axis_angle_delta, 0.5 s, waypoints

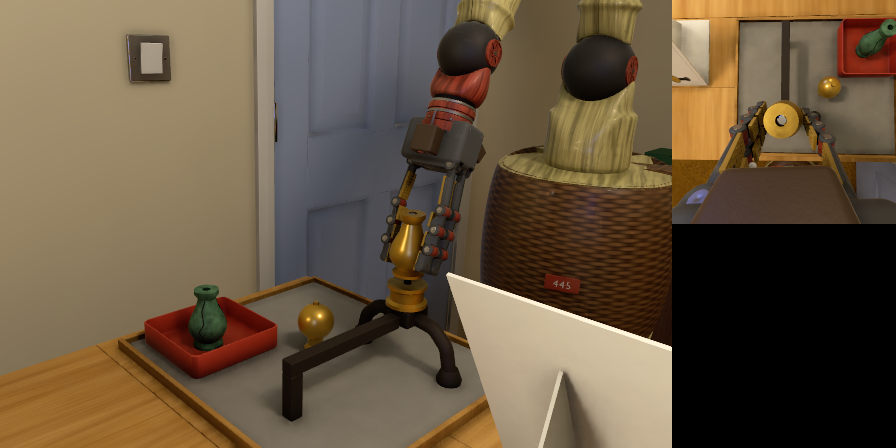R 580 -168 166, 38 -11 -92, -29 -96 -1, 51. Camera 1298 69 428, -86 -42 -29, -44 90 3

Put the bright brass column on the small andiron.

position: -0.1 -0.1 -1.1; rotation: -0.71 0.69 -0.11 0.7; gripper: 3.8
